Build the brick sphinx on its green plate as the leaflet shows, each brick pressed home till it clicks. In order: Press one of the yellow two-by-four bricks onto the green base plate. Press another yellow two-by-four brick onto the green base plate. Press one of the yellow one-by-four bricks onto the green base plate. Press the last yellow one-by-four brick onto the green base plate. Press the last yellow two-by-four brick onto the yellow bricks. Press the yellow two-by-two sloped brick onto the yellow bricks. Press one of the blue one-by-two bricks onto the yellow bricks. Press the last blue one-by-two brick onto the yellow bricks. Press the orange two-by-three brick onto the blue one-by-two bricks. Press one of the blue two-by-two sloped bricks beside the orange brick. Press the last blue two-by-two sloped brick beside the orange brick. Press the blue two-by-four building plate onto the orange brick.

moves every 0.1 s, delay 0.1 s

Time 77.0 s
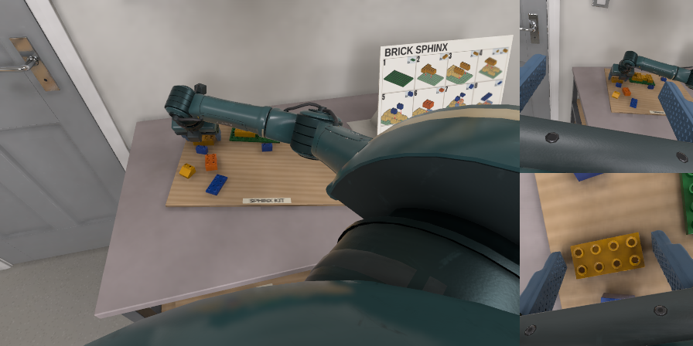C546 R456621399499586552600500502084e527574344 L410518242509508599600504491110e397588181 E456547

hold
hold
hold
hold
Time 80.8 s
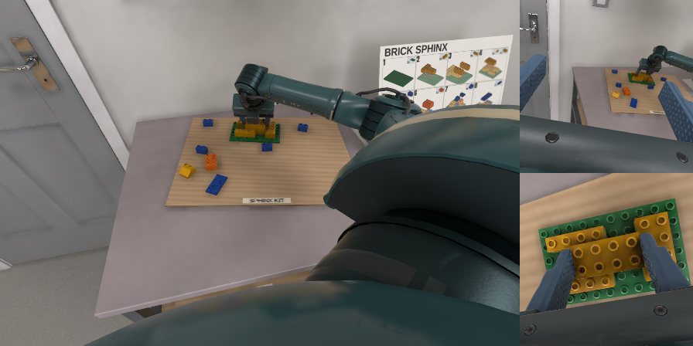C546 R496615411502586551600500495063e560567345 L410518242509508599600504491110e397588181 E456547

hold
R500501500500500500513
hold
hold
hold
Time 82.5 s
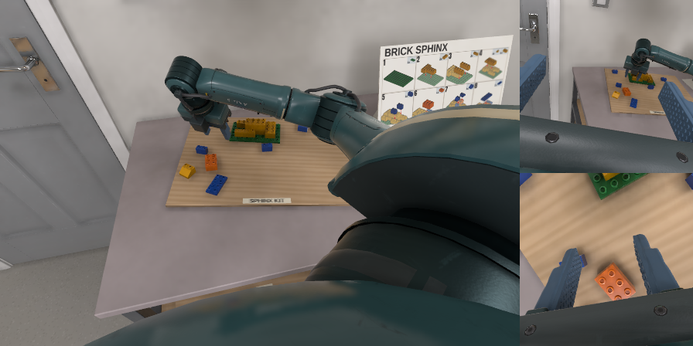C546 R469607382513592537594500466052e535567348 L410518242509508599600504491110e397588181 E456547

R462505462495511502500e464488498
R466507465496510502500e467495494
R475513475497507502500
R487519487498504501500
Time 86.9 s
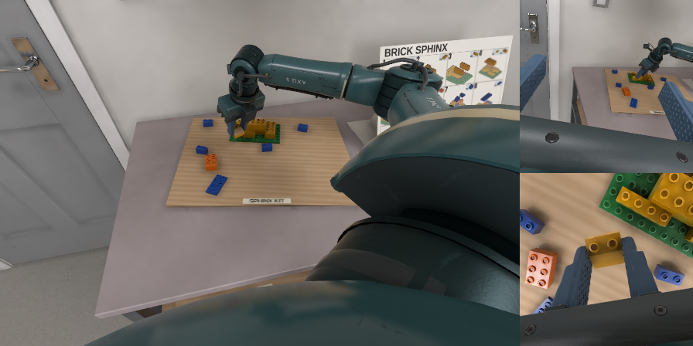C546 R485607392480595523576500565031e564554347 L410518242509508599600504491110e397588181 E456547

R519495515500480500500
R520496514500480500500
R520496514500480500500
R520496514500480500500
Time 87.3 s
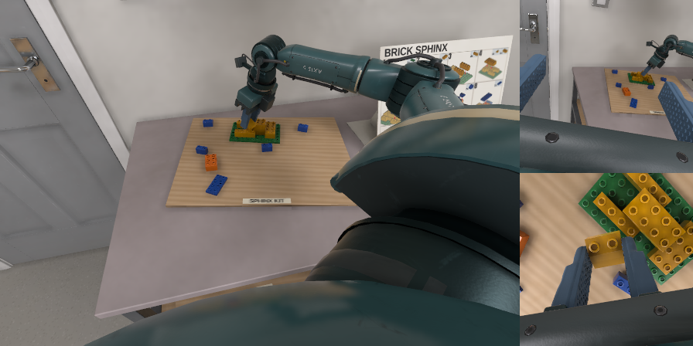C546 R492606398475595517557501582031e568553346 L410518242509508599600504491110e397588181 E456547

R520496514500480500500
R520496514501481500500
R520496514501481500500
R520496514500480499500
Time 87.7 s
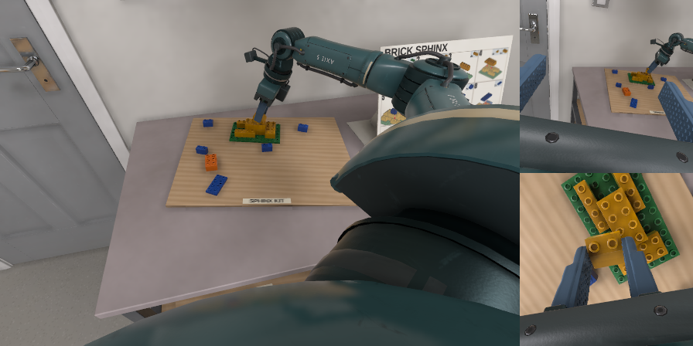C546 R501604404471595510532500595031e570552345 L410518242509508599600504491110e397588181 E456547

R519497513500481499500
R515502511500485500500
R510511507500491500500
R505515503500495499500
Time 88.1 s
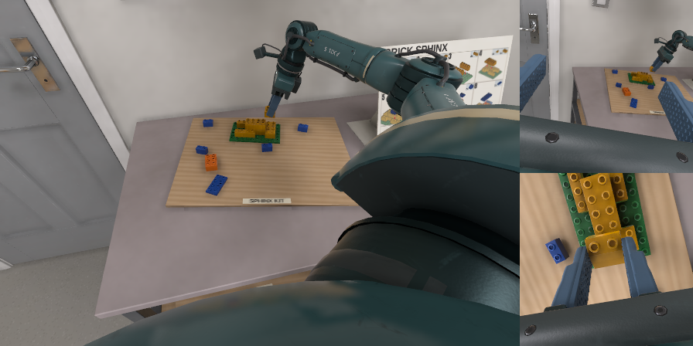C546 R508604409469595502508501600031e568552346 L410518242509508599600504491110e397588181 E456547

R501512501
R500506500501500500500
hold
hold
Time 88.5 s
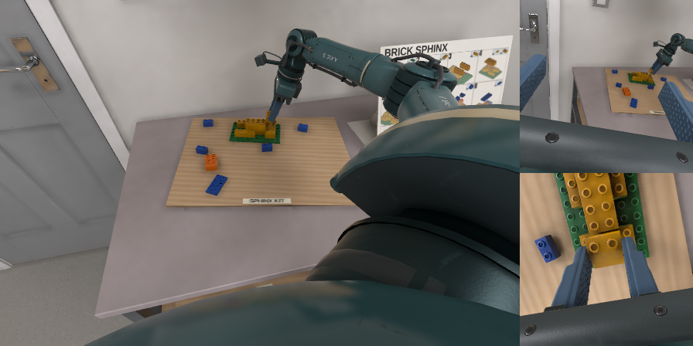C546 R509608409470595502506500600031e567553346 L410518242509508599600504491110e397588181 E456547

R500500500
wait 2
R500504500
R500507499499500501500
R500509499
R500509500
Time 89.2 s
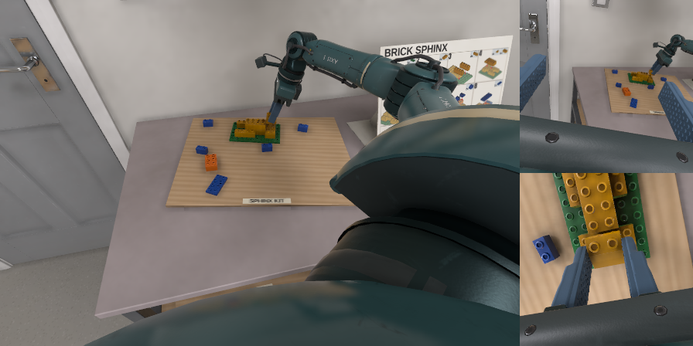C546 R509610409469595501506501600031e567554346 L410518242509508599600504491110e397588181 E456547

R499510500
R499509500
R499507501
R499505502
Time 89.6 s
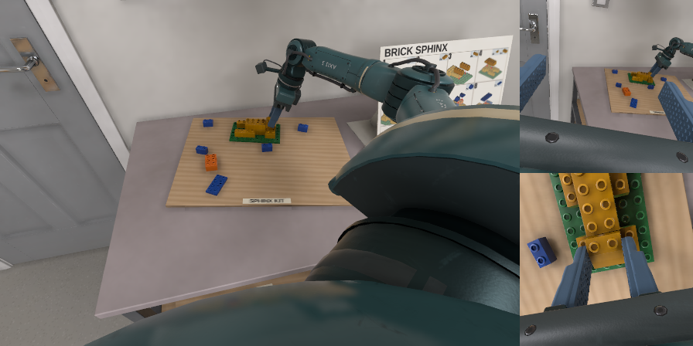C546 R508614409469595501506501600031e567555346 L410518242509508599600504491110e397588181 E456547

R499503499
R500502496
R501503498
R501504502
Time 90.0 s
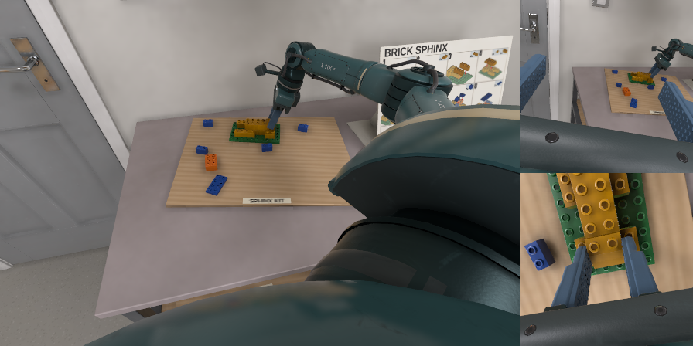C546 R508615409469595501506501600031e567555346 L410518242509508599600504491110e397588181 E456547

R501510502499500498500
R501515500
R501514499
R501512499
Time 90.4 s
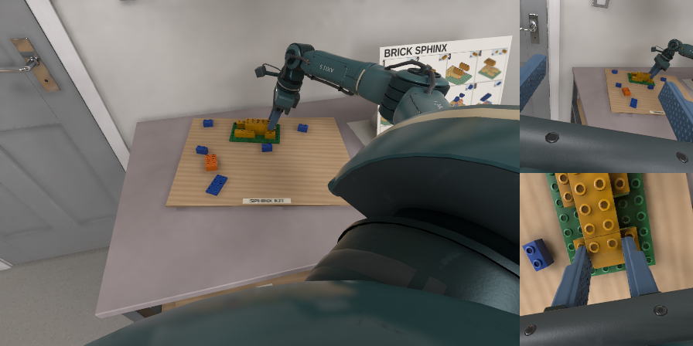C546 R508616409469595501506501600031e566556346 L410518242509508599600504491110e397588182 E456547

R501507500499500499500
R501503500500500500500
R501502500
hold
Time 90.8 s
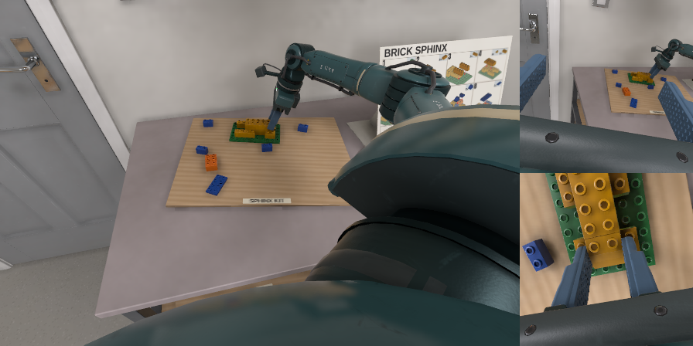C546 R508616409469595501506501600031e566556346 L410519242509508599600504491110e397588181 E456547

hold
R500501500500500499513
hold
hold
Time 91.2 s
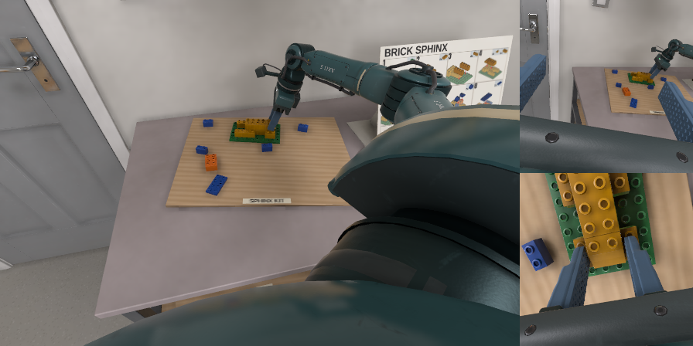C546 R508616409470595501506501600044e566556346 L410518242509508599600504491110e397588181 E456547

R500500500
R500494500
R500483500500499501500
R500475500
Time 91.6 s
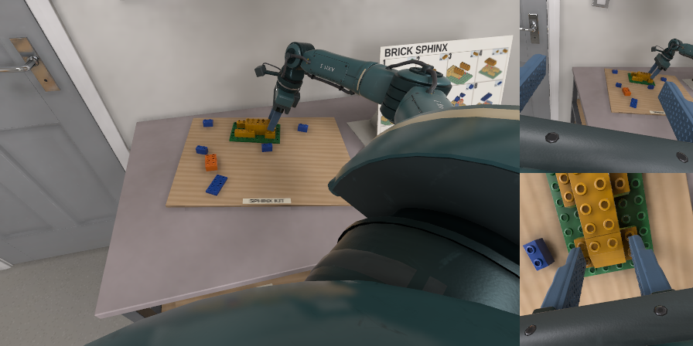C546 R508614409470595501506501600044e566556346 L410518242509508599600504491110e397588181 E456547

R500476500
R500483500
hold
hold
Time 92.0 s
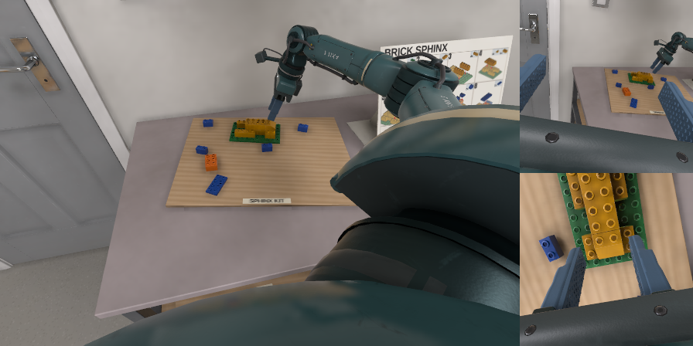C546 R508606409469595501505501600044e567553346 L410518242509508599600504491110e397588181 E456547

R500501500499500500500
hold
hold
hold
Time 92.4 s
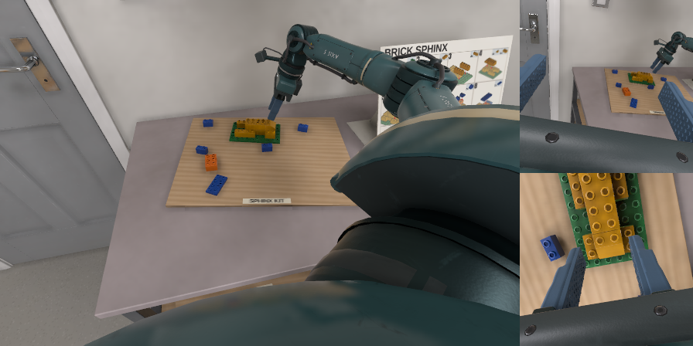C546 R508606409469595500505501600044e567553346 L410518242509508599600504491110e397588181 E456547

Re500504499
Re499510498
Re498512498
Re496515498
Re495515498
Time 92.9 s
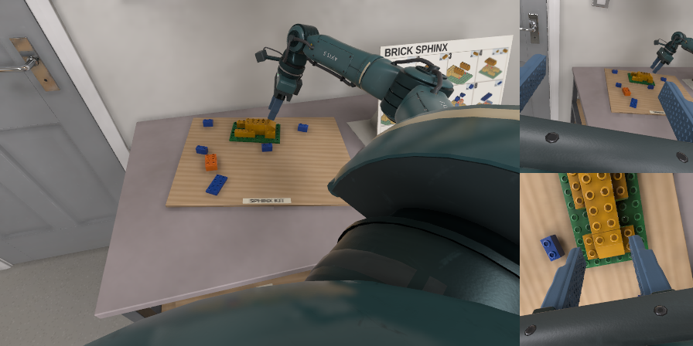C546 R508606409469595500505501600044e566556346 L410518242509508599600504491110e397588181 E456547

R500500500e495515498
Re494514498
Re493515498
Re492514498
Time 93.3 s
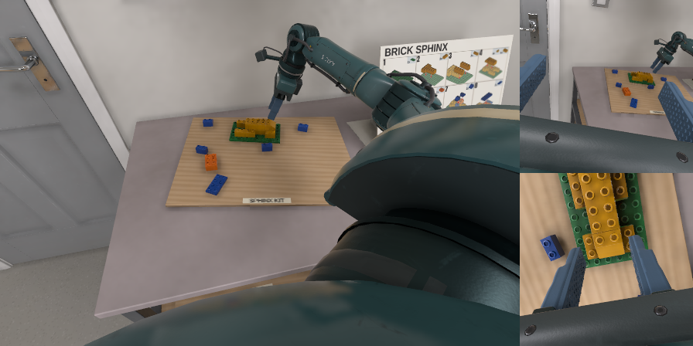C546 R508605409469595500505501600044e564562345 L410518242509508599600504491110e397588181 E456547

Re491515498
hold
hold
R500500500
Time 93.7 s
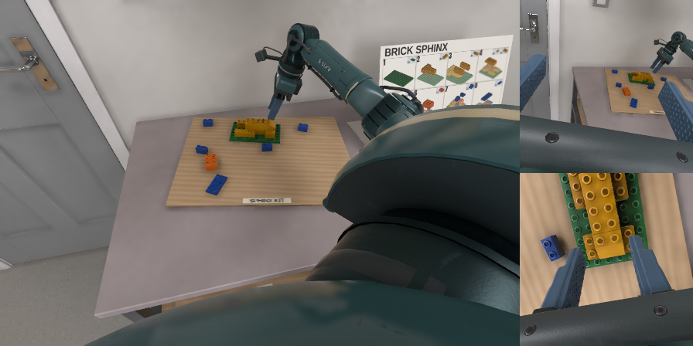C546 R508605409469595500505501600044e561567344 L410518242509508599600504491110e397588181 E456547

hold
hold
R499499498500504500508
R499498496500509501500
R498499493501513502500
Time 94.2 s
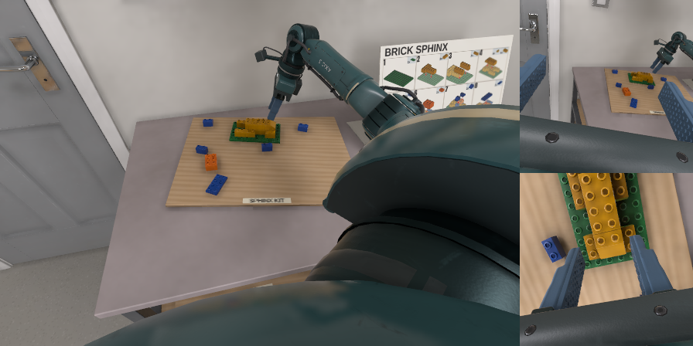C546 R508605408468595502511501599052e563567344 L410518242509508599600504491110e397588181 E456547

R498502491501516502500
R498503490501518502500e516507490
R498503491500519502500
R498504491501519503500
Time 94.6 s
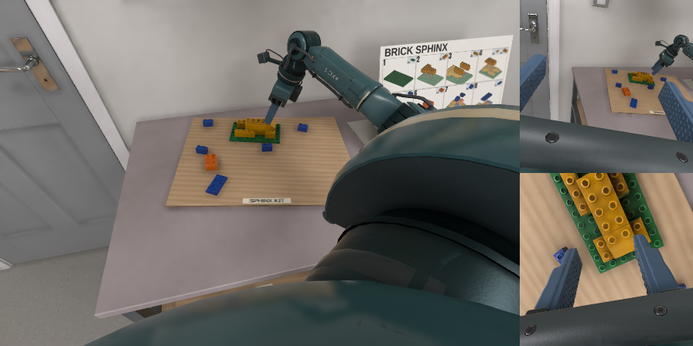C546 R507606405468594511532501595052e568569341 L410518242509508599600504491110e397588181 E456547

R498504491501518502500
R499503490501518502500
R498503490501519502500
R499504490501519502500
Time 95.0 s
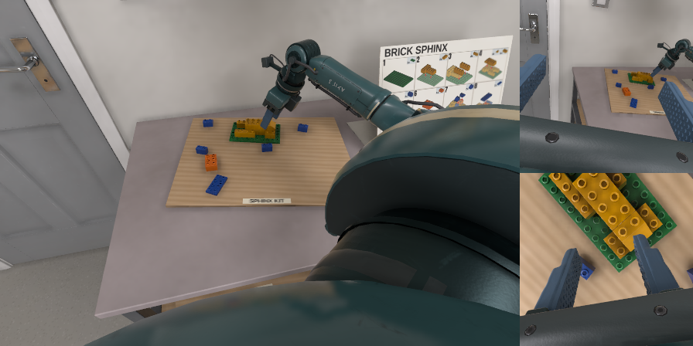C546 R507607401469593521556501583052e574571337 L410518242509508599600504491110e397588181 E456547

R499503491501519502500
R499503491502518502500
R499504490502518501500
R499504490502519501500
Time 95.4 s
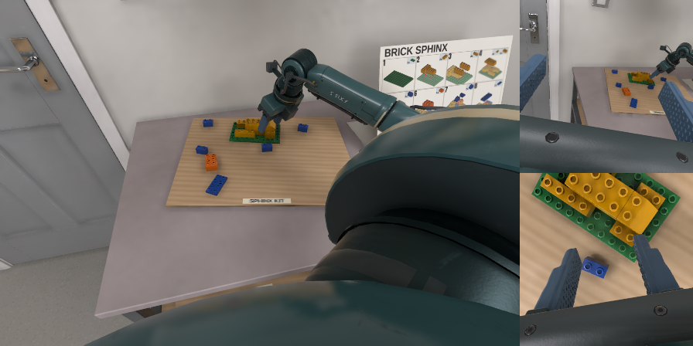C546 R506609397474591531576500564052e579571334 L410518242509508599600504491110e397588181 E456547

R499503490502519501500
R499503490502519501500
R500504490501519501500
R500504490501518501500
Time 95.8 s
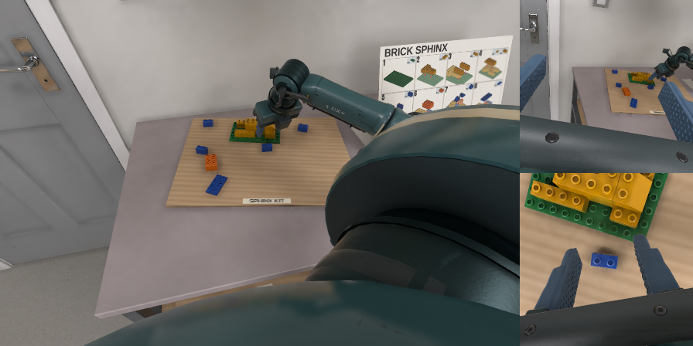C546 R506610392483590541593500538052e579573333 L410518242509508599600504491110e397588181 E456547

R500504491502516501500
R500507493502512500500
R500511495501508500500
hold
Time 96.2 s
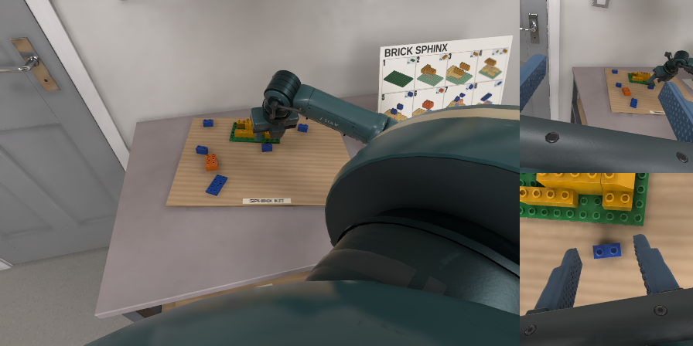C546 R506613389490589545598500521052e578576332 L410518242509508599600504491110e397588181 E456547

R500503499
hold
hold
R498501499499503500500
R497502498499506499500
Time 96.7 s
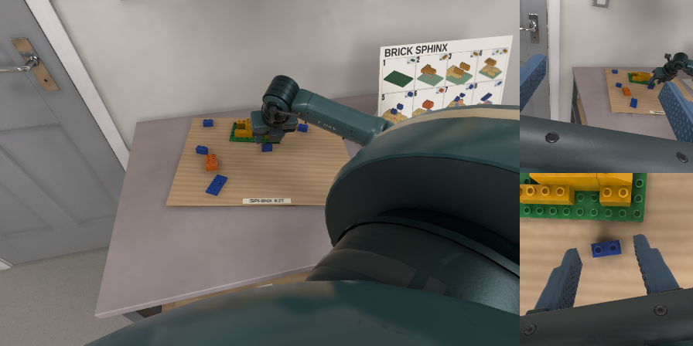C546 R506614389492589545598500518052e577578332 L410518242509508599600504491110e397588181 E456547

R498508498499505499500
R500513500
R501516500
R500514500
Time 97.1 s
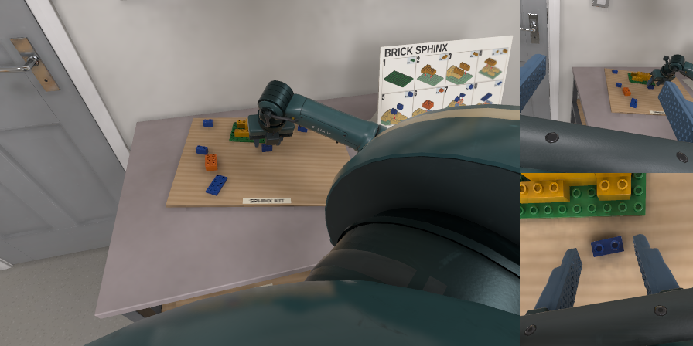C546 R505618388494589544599500514052e575580331 L410518242509508599600504491110e397588181 E456547

R500510500
R500506500
hold
hold
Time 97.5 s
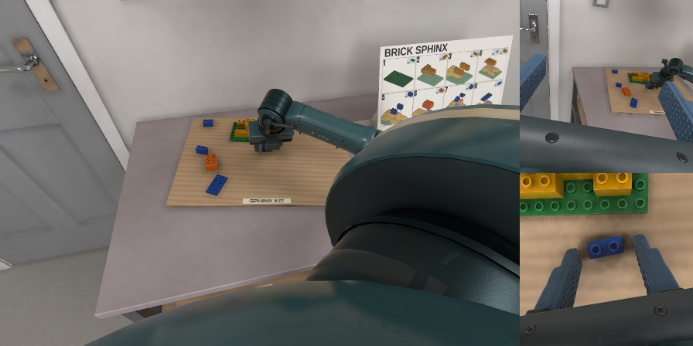C546 R505622388494589544599500514052e575581331 L410518242509508599600504491110e397588181 E456547

R500500500500500500470
hold
hold
hold
